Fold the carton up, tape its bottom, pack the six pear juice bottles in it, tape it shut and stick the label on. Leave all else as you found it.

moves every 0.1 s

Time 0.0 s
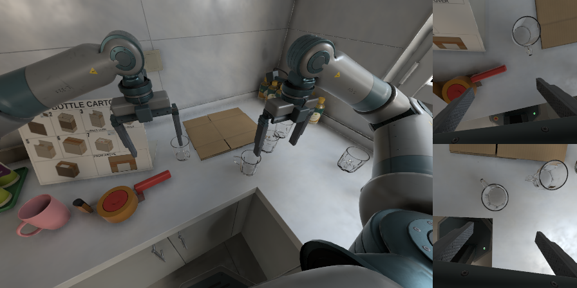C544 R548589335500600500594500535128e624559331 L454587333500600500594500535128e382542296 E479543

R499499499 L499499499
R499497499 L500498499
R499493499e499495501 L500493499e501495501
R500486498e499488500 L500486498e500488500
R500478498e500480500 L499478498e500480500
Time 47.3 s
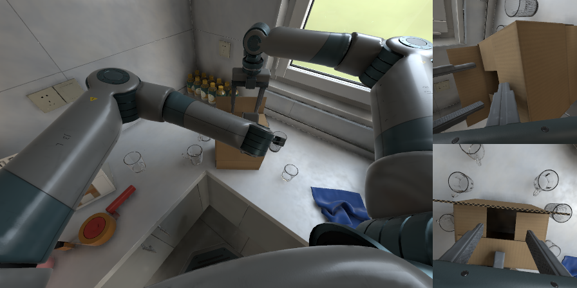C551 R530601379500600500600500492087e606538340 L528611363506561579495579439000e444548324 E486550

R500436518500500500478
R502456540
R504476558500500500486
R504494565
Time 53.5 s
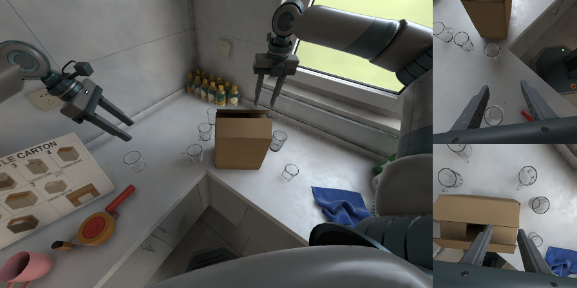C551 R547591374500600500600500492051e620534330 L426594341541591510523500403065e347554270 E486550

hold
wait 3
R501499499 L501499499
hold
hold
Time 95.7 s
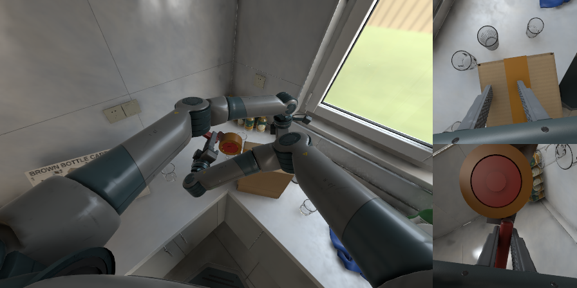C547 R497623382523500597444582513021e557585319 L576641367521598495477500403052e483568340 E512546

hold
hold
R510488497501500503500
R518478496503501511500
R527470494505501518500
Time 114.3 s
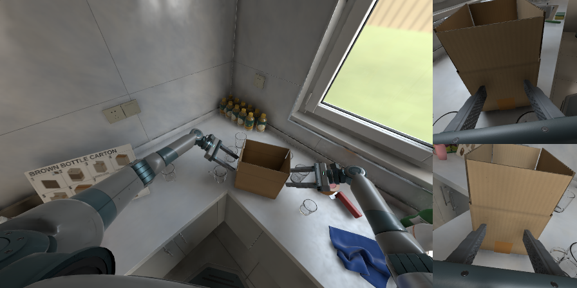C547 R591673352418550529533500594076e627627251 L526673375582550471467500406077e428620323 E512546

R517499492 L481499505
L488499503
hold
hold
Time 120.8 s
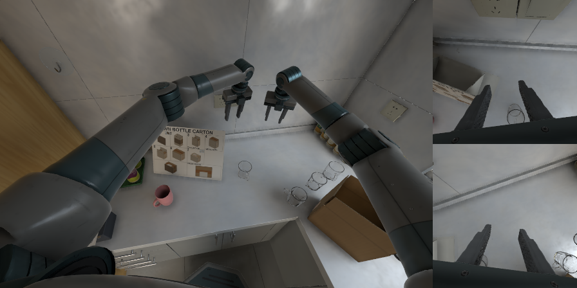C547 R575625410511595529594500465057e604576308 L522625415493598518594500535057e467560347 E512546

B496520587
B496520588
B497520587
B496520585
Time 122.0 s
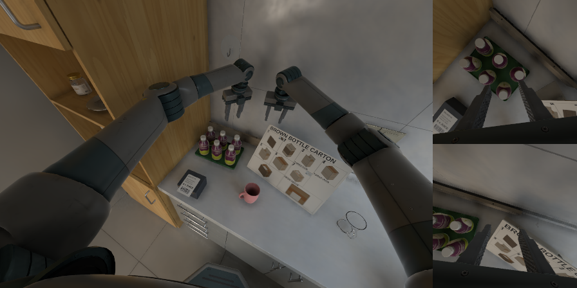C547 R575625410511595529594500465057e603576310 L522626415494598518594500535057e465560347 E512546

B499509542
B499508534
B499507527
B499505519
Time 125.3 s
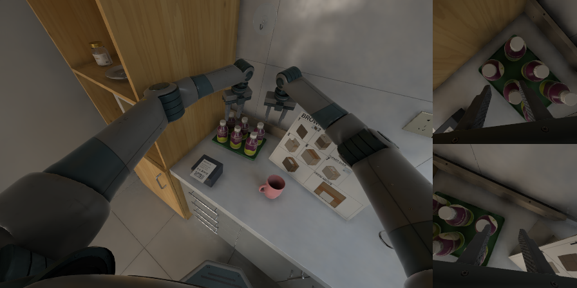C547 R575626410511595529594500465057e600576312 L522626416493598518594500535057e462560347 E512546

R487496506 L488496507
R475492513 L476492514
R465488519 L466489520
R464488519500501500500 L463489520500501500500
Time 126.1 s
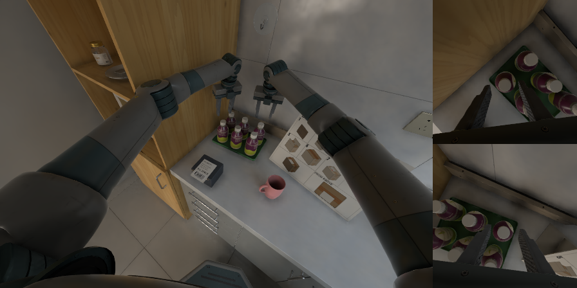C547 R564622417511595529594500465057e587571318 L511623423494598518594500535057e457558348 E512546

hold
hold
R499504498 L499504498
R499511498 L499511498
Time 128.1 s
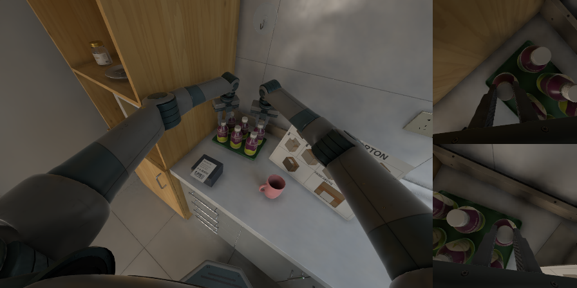C547 R563641417511595529594500465032e585580317 L510641423493598518594500535032e458567347 E512546

R500489499 L500489498
R500476499 L500476498
R500454499 L500452498
R499435497 L499430497
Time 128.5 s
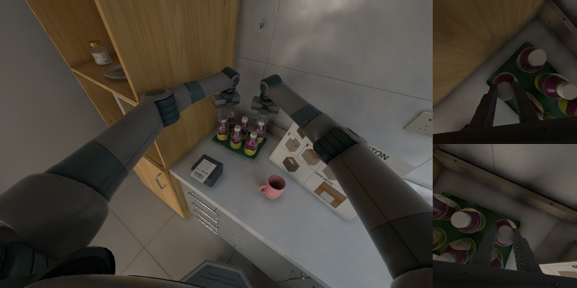C547 R563634416511595528594500465032e585578316 L510633422493598517594500535032e457565346 E512546

R500420497 L499415497
R499416496 L500410497
R500417496501499500500e498454507 L503415494500503500500e511453499
R502423491501497500500e505458504 L509424489499509500500e510457497
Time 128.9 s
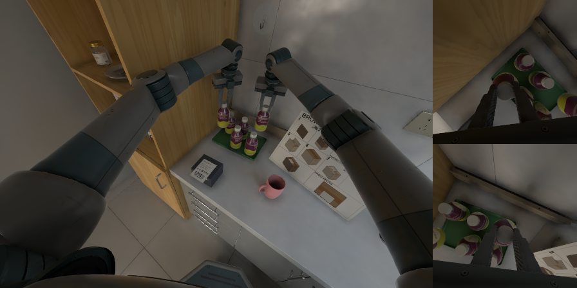C547 R563609416511595529594500465032e587566319 L510608422493598517594500533032e456552348 E512546

R507436476501489500500 L522440476498524500500e505467498
R514451459500481500500 L537455462496539500500e505479497
R520463442500473500500 L548465450496552500500e506487499
R524470431500468500500 L555471444495558500500e512491497
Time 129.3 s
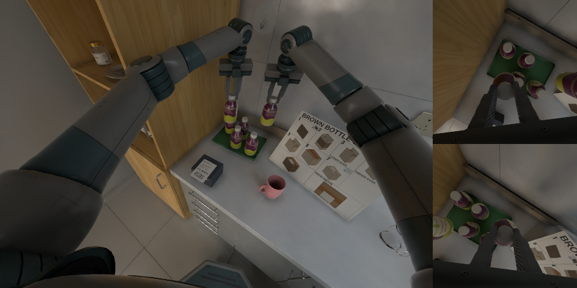C547 R567594405505595531599500484032e599561315 L521594412500599515600501494032e456543347 E512546

R526472425500466500500e575503461 L557472441496562499500e516491498
R526473422500464500500e574494456 L558474440496563499500e521491495
R525474421499464499500e573483451 L557474440498563498500e526491496
R524475421499464500500e566483450 L556474440498563498500e529491493
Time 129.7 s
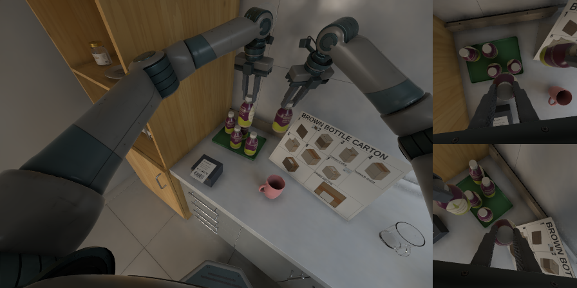C547 R575586382494595531598500521032e622560302 L539586394509599508575499434032e460540347 E512546

R524474421499464500500 L556474440499563498500e533491491
R525474421499464500500e554486448 L555473441500564497500e537490490
R525474421500464500500e550484446 L555474441500564497500e542490487
R525474421500464500500e544485444 L554474441501563496500e543490485
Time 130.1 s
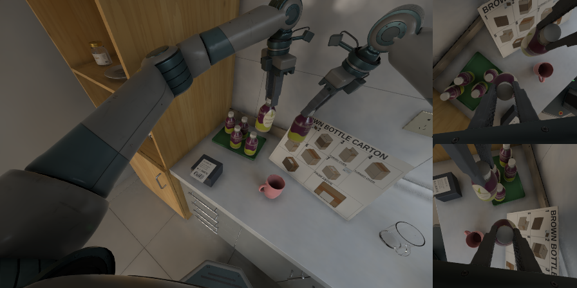C547 R582579359483595526583500555032e640555286 L556579377514599500517497401032e469537344 E512546

R523474422500464500500e538489448 L552474442501562496500e546489482
R522475426500466500500e534488450 L549475445501559495500e545489480
R518479439500472500500e526485456 L540479455501548495500
R513484455500479500500e520487465 L529485466501536496500
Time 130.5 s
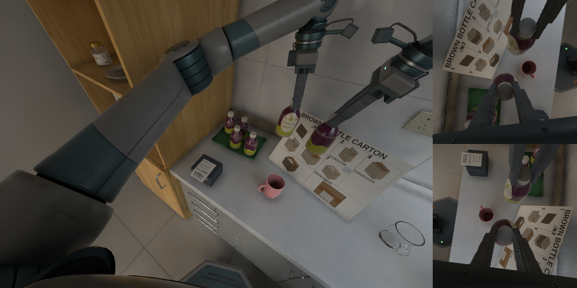C547 R589572338475595519560500580032e651551270 L570572361516598491459499409032e482534340 E512546

R507490472 L516490480501521498500
hold
L500496496500504499500
hold
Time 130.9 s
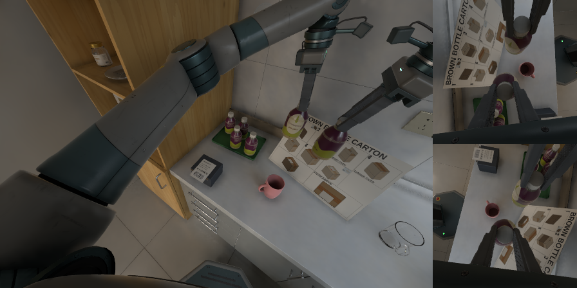C547 R590571333474595517554500584032e654549265 L574571358516598490447500415032e486533337 E512546

hold
hold
hold
hold
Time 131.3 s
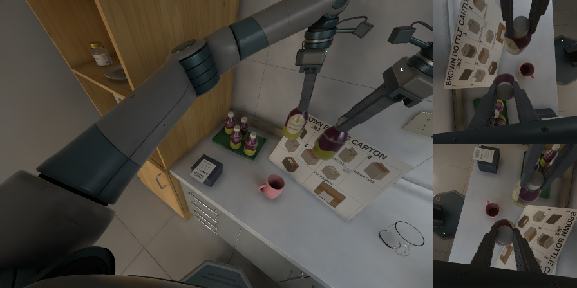C547 R591571333474595517554500584032e654549264 L574571358516598490447500415032e486533338 E512546

R497498499
hold
hold
R498497499
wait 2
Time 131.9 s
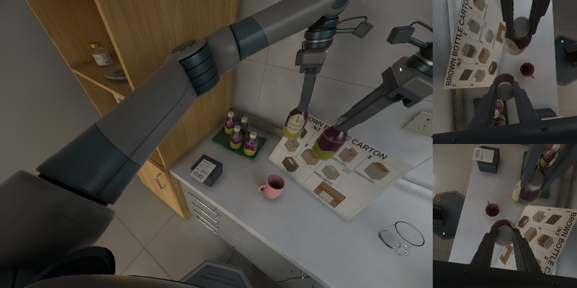C547 R590571333474595517554500584032e654549265 L574571358516598490447500415032e486533338 E512546

B500499498
B500497492
B500494483
B500490474
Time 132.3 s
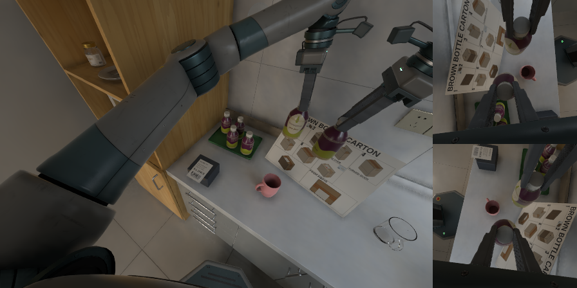C547 R591571333474595517554500584032e654549266 L574571358517598489447500415032e486533337 E512546

B499487465
B499484456
B498481448
B498478441
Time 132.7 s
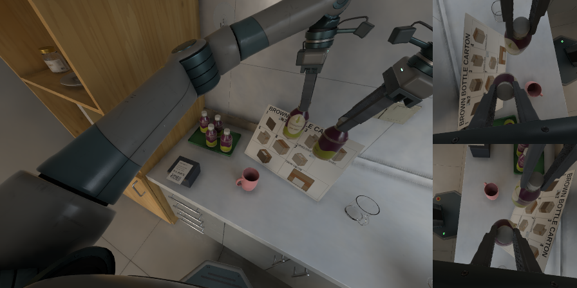C547 R591571333474595517554500584032e652549268 L574571358516598489447500415032e483533337 E512546

B498476435
B498474429
B497473424
B497471419
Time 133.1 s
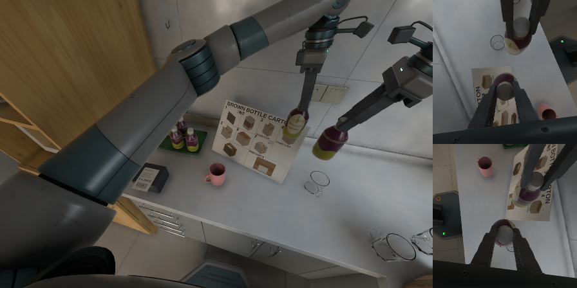C547 R591571333474595517554500584032e651549269 L574571358516598489447500415032e481533337 E512546

B497470417
B497469415
B497469415
B497469415
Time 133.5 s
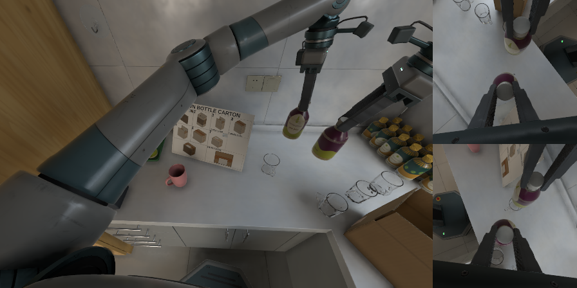C547 R590571333473595517554500584032e651549269 L574571358516598490447500415032e480533337 E512546

B497470416
B497471418
B497472422
B497473427
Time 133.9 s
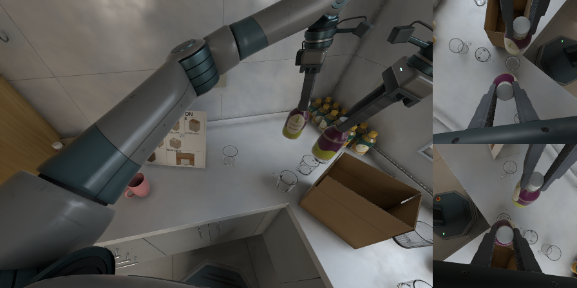C547 R590571333473595517554500584032e651549269 L573571358516598490447500415032e481533338 E512546

B498475432
B498478437
B499480444
B499483453
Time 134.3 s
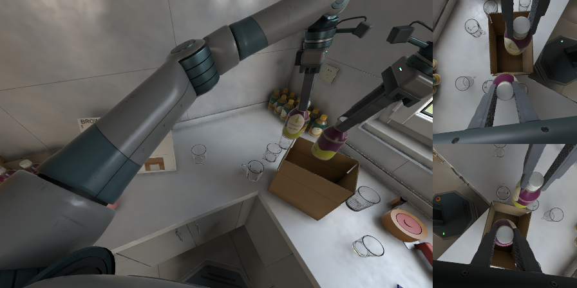C547 R590571333473595517554500584032e651549268 L573571358516598490447500415032e482533338 E512546

L496497499 B499486461
B499489469
B500492478
B500496488
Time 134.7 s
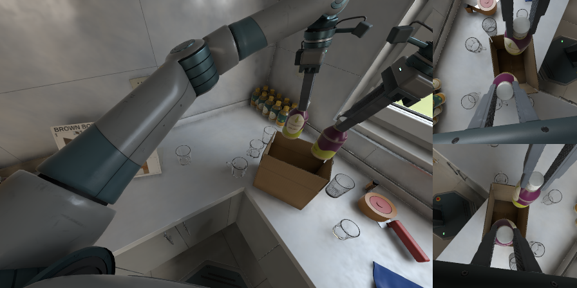C547 R590571334473595517554500584032e653549266 L573571358516598490447500415032e484533338 E512546

hold
hold
hold
hold
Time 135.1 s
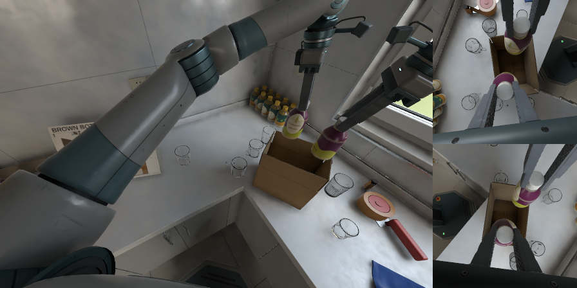C547 R590571333474595517554500584032e654549265 L573571358517598489447500415032e486533338 E512546

hold
R490500502 L496499497
R476502506 L491502497
R459508513500499500500 L484509497
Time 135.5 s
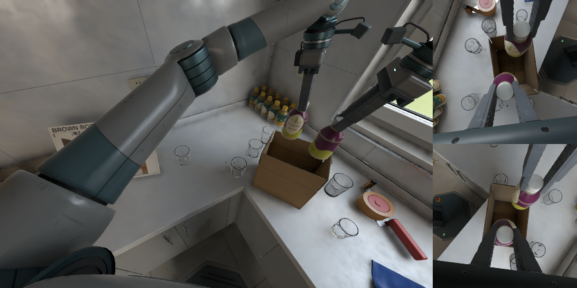C547 R587572335473595517554500584032e653549267 L572572358516598490447500415032e485533339 E512546

R449516516 L480519497
R456533513 L483536498
R471549506 L489553500
R484559497 L496561504
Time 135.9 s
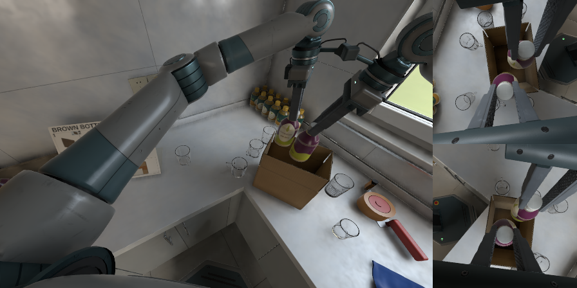C547 R575582339474595517553500585032e649553275 L569583358517598490447500415032e480541342 E512546

R491563490500500500500 L499562508500500501500
R493565488 L499561509
R494565490e504532487 L498561508e498534500
R494567493e503532487 L497563506e497535499
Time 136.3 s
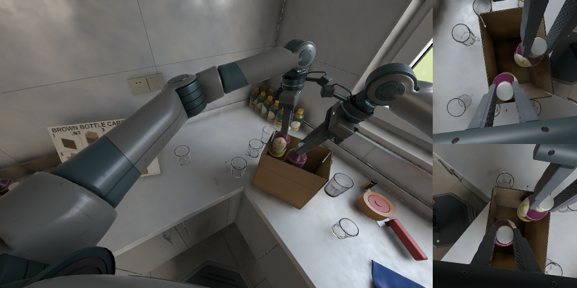C547 R573603336474595517553500585032e650564271 L568603361516598490447500415032e478553343 E512546

R496568496 L497564502e498537498
R498570497 L498565500e499540496
R500569497 L498565498e500539495
R500563497 L499561498e502536494
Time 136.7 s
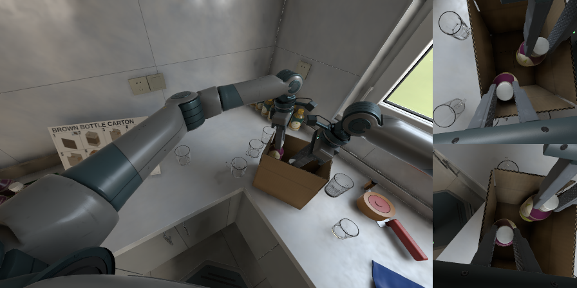C547 R573625336474595517553500585032e650574267 L569624361516598490447500415032e477565342 E512546

R500553498 L498555498e502531494
R499540498 L498542499e503524494
R498528499 L498530499e503517495
R498518498 L498517499
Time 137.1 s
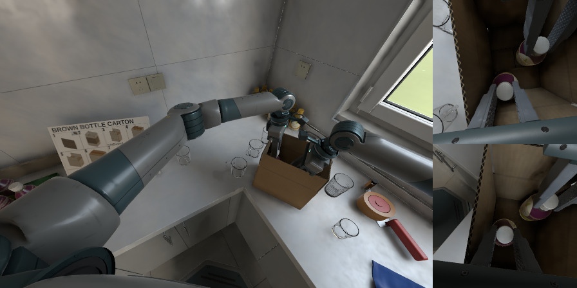C547 R573638336474595517553500585032e650581264 L568638361516598490447500415032e476573341 E512546

R499510499 L498510498
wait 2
R499499499
L499498499
hold
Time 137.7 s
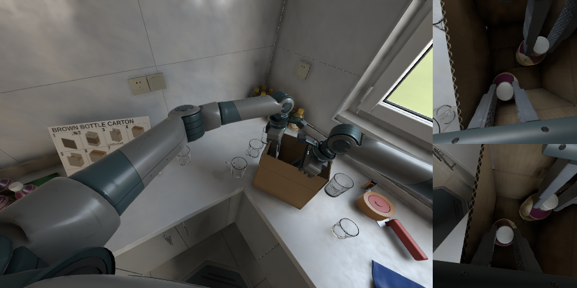C547 R573641336474595516553500585032e649582264 L568640361516598490447500415032e476574341 E512546

hold
R499499499500500500514 L499499499500500500514
R498499499501500500508 L499499499500500499508
hold
